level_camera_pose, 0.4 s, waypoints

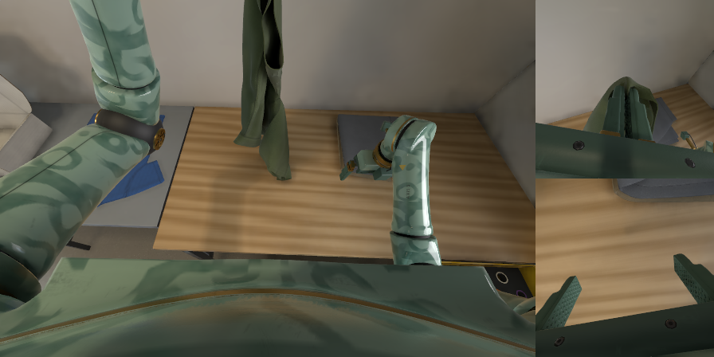R 285 528 304, -2 99 13, 100 2 3, 110. L -18 59 410, 51 37 78, 84 1 -55, 4. Base. Camera 1454, 0 87 49, 100 0 0
R571632326498599513600502503110 L496515353551537578584501445004 B500500500

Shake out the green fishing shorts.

R564626326496596528600502508110 L496513357538534586591501459000
